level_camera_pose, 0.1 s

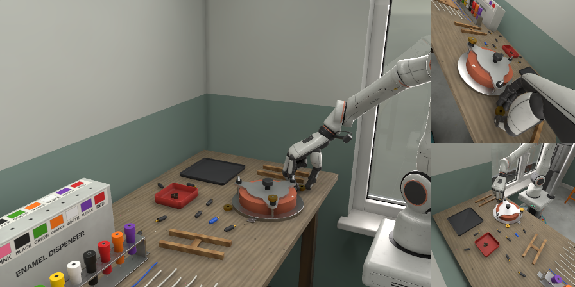R 304 625 1342, 0 100 -1, -100 0 3, 21, tips 21 45 176, 34 87 178, 9 87 177, -15 60 80, -31 59 72. Base. Camera 648, 0 33 95, 100 1 0
R576656586500600499400500503021t500500500i500500500m500500500r500500500l500500500 B500500500

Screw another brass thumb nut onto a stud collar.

R576650586500600499400500502005t501513497i499493498m500495498r500502499l501500500
